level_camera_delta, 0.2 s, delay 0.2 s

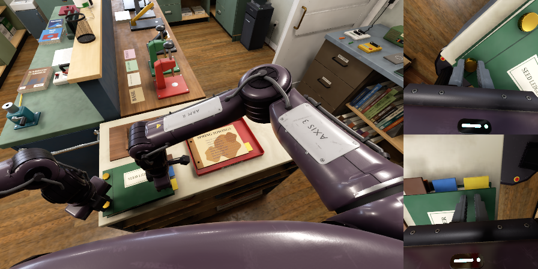R -134 616 210, 0 100 0, 32 0 -95, 13. L -334 609 128, 0 100 0, 43 0 90, 23. Base. Head -6 55. Camera 662, 0 82 57, 100 0 0

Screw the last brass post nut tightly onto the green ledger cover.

R501503500500500500501 L500500500500610500489 B500500500
